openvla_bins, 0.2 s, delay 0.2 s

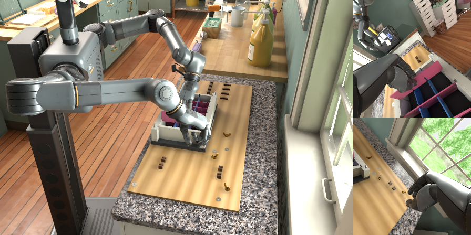R 56 75 1086, -1 83 55, 100 -4 7, 14, tips 17 32 124, 25 62 124, 6 62 125, -13 40 67. L 23 -15 1381, -4 87 48, 27 -46 85, 0, tips 17 -39 123, 24 -52 125, 6 -52 124, -14 -43 56. Base. Camera 874, 0 -84 -55

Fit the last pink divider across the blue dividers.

128 128 128 128 128 128 39 128 128 128 128 128 128 128 128 128 128 128 128 128 128 128 128 128 128 0 128 128 128 128 128 128 128 128 128 128 128 128 128 128 128
